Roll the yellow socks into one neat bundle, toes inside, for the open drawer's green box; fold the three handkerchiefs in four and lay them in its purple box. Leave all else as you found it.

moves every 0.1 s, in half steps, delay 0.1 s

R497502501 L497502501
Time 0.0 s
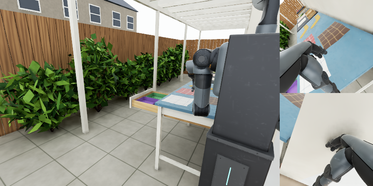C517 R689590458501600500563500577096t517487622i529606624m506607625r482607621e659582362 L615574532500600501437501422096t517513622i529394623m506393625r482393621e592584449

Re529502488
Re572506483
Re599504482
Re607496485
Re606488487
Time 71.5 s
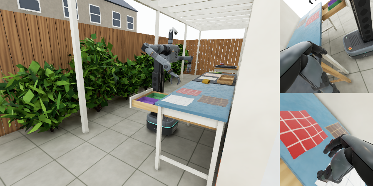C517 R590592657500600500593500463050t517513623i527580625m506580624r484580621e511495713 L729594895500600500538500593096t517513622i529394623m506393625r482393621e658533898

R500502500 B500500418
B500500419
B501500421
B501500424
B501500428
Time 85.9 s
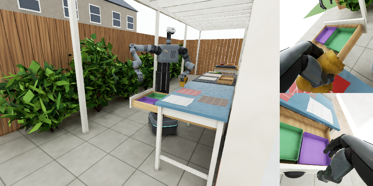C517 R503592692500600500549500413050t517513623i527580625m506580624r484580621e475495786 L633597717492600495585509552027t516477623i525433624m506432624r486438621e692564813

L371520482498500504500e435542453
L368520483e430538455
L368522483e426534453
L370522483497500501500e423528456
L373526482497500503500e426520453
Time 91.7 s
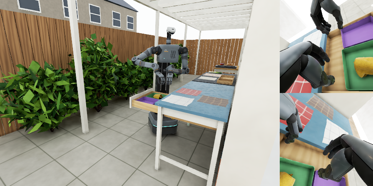C517 R572596674499600500566501425039t517519623i526574625m506575624r485575621e490542752 L597601700495600493512507599038t517480624i526426625m506425624r485425621e670574786

R604506471500492500500 L606510497503464497500i500499500
R606508471500492500500 L606510497503464499500
R604510475498492499500 L606508497503462499500
R605512480498492499500 L603506498503462497500
R605516484500492500500 L603508498503464497500e519492528
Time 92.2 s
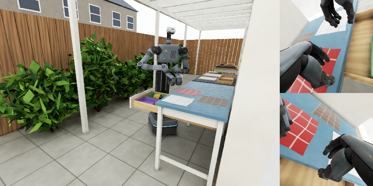C517 R601598667499600500571501430039t517519623i526574625m506575624r485575621e510554736 L627603700497600495477504597040t517481624i526425625m506425624r485425621e676573799

R606520487501492498500 L604508497503464499500e520492524
R606520487499490497500 L606508497503464499500
R605522488498490499500 L605508499503464499500
R602524490498492499500 L603508498503462497500
R598528490498492499500 L598514499503462497500
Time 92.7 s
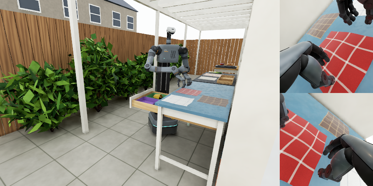C517 R630604665499600501577501436039t517519623i526575625m506575624r485575621e534558725 L656604700499600497445502583040t517481624i526425625m506425624r485425621e679572805

R580544491498492499500 L580534497503464499500e497500501
R556558491499492497500 L557552498503464499500e490504493
R528560497499494497500 L529554499503462497500
R504552500500494500500 L506548501503466497500
R494540499 L498538499501480498500
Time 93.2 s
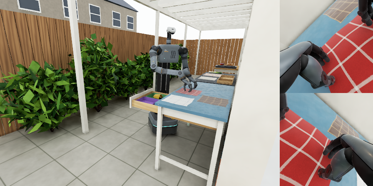C517 R644617663499600501582501442039t517519623i526575625m506575624r485575621e548558723 L669616700499600500420499560040t517481624i526425625m506425624r485425621e674573803

R494530498 L498530499
R500520500 L500518500
R499514502500500500500 L500516504502500501500
hold
hold
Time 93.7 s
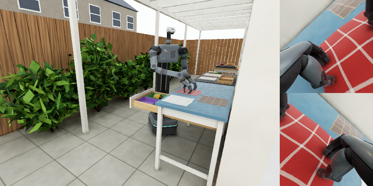C517 R643620663500600500582500443038t517519623i526574624m506574624r485575621e549558724 L669618700500600499418501557039t517481623i526425625m506425624r485425621e673574802

R498512499t500504500i500496500m500496500r500494500 L499514502t500495500i500505500m500504500r500505500
L500512500
Rm500496500 Lm500504500r500505500
Rt500504500i500497500m500497500 Lt500499500i500501500m500499500r500504500
Rt500503500i500499500m500499500r500496500 L499512502t501492499i500504500m500502500r500504500
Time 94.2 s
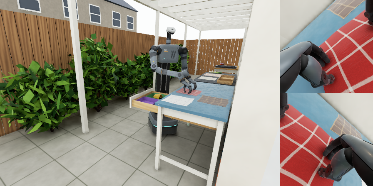C517 R644620663500600500582500443032t517522623i526571624m506570624r485569621e549558724 L669618700500600499418500557033t517478624i526429625m506429624r485431621e673574802

R498510499t501511498i500495499m500498499 Lt501484496i499508498m500504499
R498506499t502518496i499490498m500495499r500496500 L499506502t502479495i499512498m500506499
R498500499t502518495i499489498m500495499 L499500502i499510498m500505499r500501500
R498496499t501506499i500497500m500499500r500502500 L500494500t500497499i500502500m500501500r500498500
R501494498t499488503i501509502m500507501r499508500 L501494498t499515503i501490501m500493501r499493500
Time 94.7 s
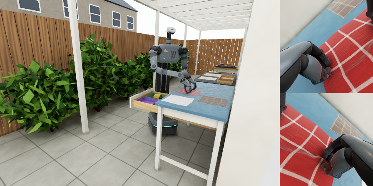C517 R644619663499600500582501443007t518540619i525561623m506565623r486565621e549558724 L669618700500600500418500557005t519458619i525439623m506434623r486434621e673574803

Rt498478504i501515502m500511501r499510500 L501498498t498524504i501484502m500489501r499490500
Rt499480503i501513501m500510501r499509500 Lt499521503r499491500
R500504500 L501504498t499513502
R500506500 L500506500r500498500
R500510500 L500510500
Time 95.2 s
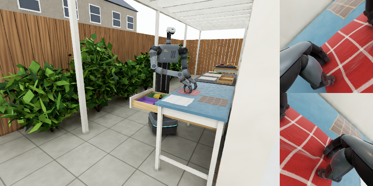C517 R644619663499600500582501443043t517517624i526577625m506577624r485577621e549558724 L669618700500600500418500557043t517483624i526424625m506423624r485423621e673574802

R500512500 L499512502
hold
hold
Rt500504500i500498500m500498500r500497500 Lt500496499i500502500m500502500r500503500
Rt500506500i500496500m500495500r500495500 Lt500494500i500505500m500504500r500505500
Rr500495500
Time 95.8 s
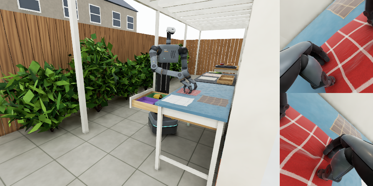C517 R644620663500600500582500443040t517518624i526575624m506575624r485575621e549558724 L669618700500600499418500557040t516481623i526424624m506425624r485425621e673574802

Rt500505500i500496500m500496500r500494500 Lt500496500m500504500r500505500
Rt500505500i500496500m500496500r500494500 L500508500t500496500i500504500m500504500r500505500
Ri500496500m500496500r501494500 Lt500496500i500504500m500504500r500505500
Rt500505500i500496500m500496500r501494500 Lt500496500i500504500m500504500r500505500
Rt500505500i500496500m500496500r501494500 Lt500496500i500504500m500504500r500505500
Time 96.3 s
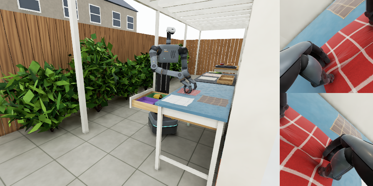C517 R644619663499600500582501443029t517523624i526570624m506568624r486566621e549558724 L669618700500600499418500557029t516476624i526429625m506431624r486433621e673574802

Rt500506499i500496500m500496500r501494500 Lt500495500i500504500m500504500r500505500
Rt500506499i500496500m500496500r501494500 Li500504500m500504500r500505500
Rt500505500i500496500m500496500r501494500 Lt500495500i500504500m500504500r500505500
Rt500504500i500496500m500496500r501494500 Lt501494499i500504500m500504500r500505500
Rt500503500i500496500m500496500r501494499 Li500505500m500504500r500505500
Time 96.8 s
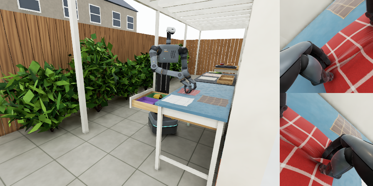C517 R644619663500600500582500443017t517530624i525565625m506562624r487557621e549558724 L669618700500600500418500557019t516471624i525434625m506437624r486440621e673574802

Rt500505500i500495500m500496500r501494499 Lt501494500i500505500m500504500r500505500
Ri500495500m500495500r501494500 Li500505500m500504500r500505500
Rt500505500i500495500m500495500 Lt500497500i500505500m500504500r500505500
Rt500505500i500495500m500495500r500496500 Lt500495500i500505500m500504500r500505500
Rt500506500i499495500m500495500 Lt500495500i500505500m500504500r500505500
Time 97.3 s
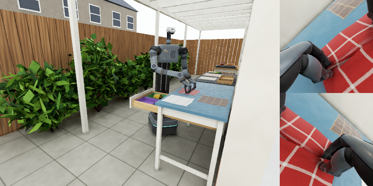C517 R644619663500600500582500443005t516535624i524558625m506555624r487548621e549558724 L669618700500600499418500557005t517464624i525441625m506443624r487448621e673574802

Rt501507500i499494500m500495500 Lt500495500i500505500m500504500r500505500
Rt501507500i499494500m500495500 Lt500495500i499505500m500504500
R498510499t501507499i499493499m500494499 Lt500494500i499506500m500505500
Rt501503499i499493498m500494499 Lt500494499i499506499m500505500
Rt501513496i499493497m500495498 Lt500495499i500502499m500506500
